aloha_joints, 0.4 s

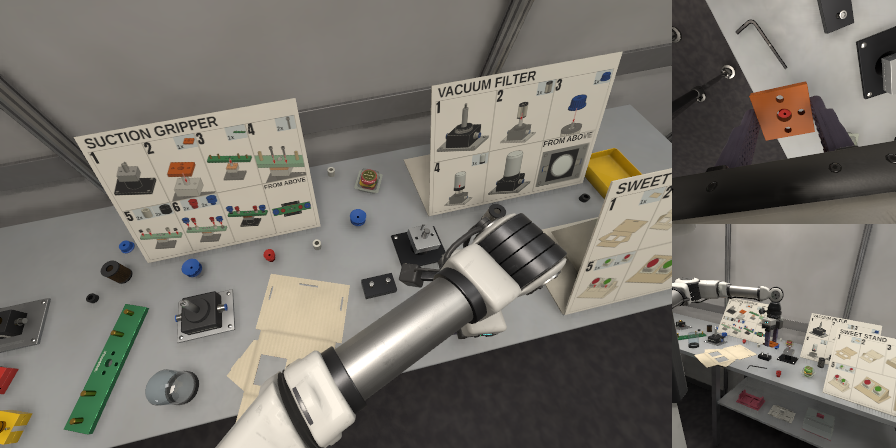R joints -5 104 86 99 76 93 28, 594 -364 153, 0 0 -100, 84 -54 0, 53. Torso joints 604. Base. Camera 600 -160 655, 41 -27 -87, -60 -80 -4
[-0.086, 1.809, 1.493, 1.724, 1.323, 1.616, 0.484, 0.49, 0.604, 0.000, 0.000, 0.000]

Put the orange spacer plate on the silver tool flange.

[-0.085, 1.808, 1.494, 1.722, 1.323, 1.616, 0.486, 0.40, 0.604, 0.050, -0.047, 0.000]
